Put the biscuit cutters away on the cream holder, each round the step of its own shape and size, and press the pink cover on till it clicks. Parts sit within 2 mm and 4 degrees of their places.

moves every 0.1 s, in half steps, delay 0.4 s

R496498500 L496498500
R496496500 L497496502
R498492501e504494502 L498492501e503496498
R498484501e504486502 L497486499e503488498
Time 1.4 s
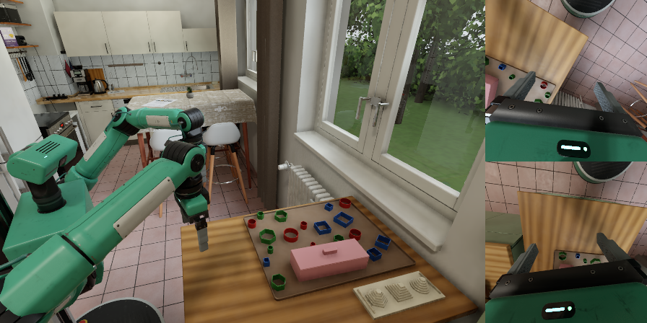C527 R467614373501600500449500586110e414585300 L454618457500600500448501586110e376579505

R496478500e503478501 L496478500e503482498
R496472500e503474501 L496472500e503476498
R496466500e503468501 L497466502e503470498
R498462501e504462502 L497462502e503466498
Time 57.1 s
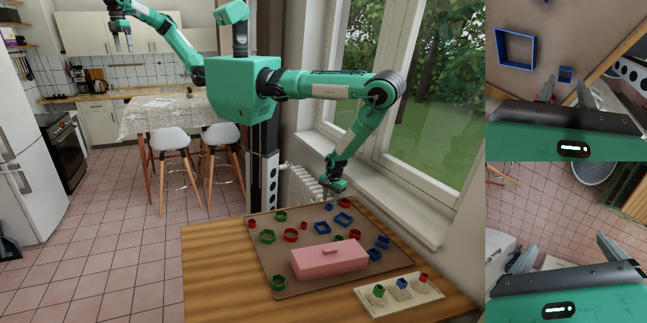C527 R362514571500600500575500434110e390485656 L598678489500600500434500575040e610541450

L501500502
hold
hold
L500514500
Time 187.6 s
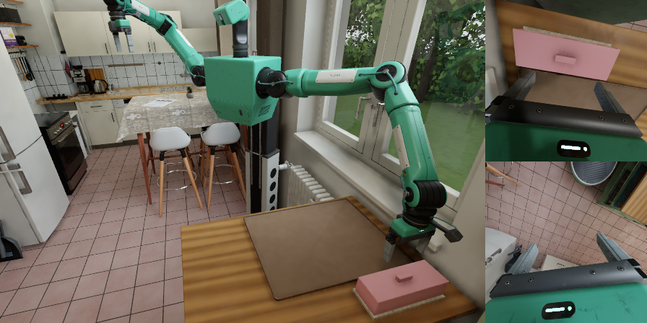C527 R362514571500600500575500433110e390485657 L616648386501600499403500475110e616536456

hold
L499498503
hold
hold
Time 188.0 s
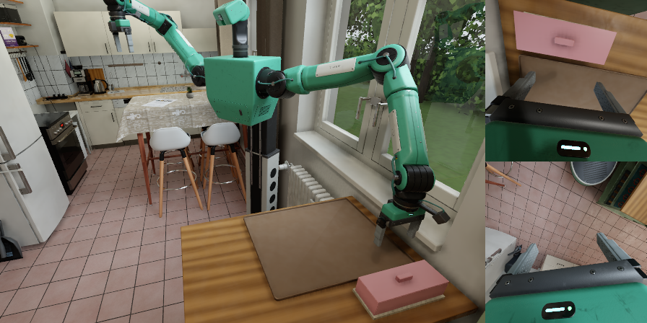C527 R362514571500600500575500434110e390485657 L612642392500600500403500475110e617524460

hold
hold
hold
hold
hold
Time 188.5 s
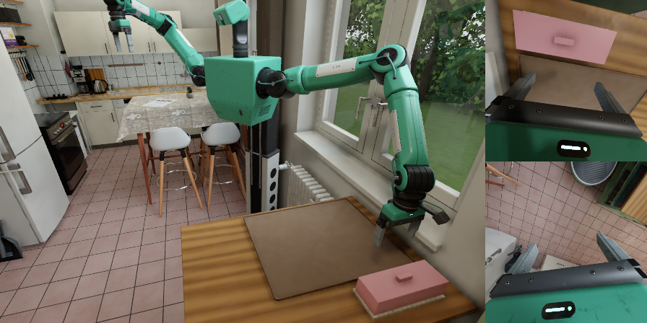C527 R362514571500600500575500434110e390485657 L612642392500600500403500475110e617524460

hold
hold
hold
hold
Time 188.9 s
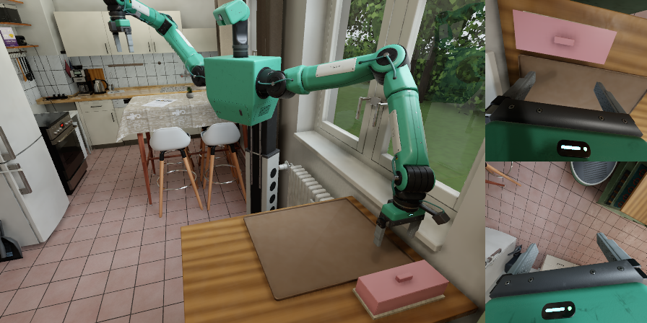C527 R362514571500600500575500434110e390485657 L612642392500600500403500475110e617524460

hold
hold
hold
hold
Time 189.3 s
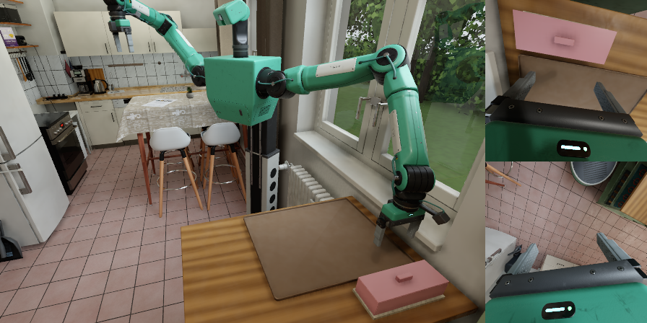C527 R362514571500600500575500434110e390485657 L612642392500600500403500475110e617524460

done
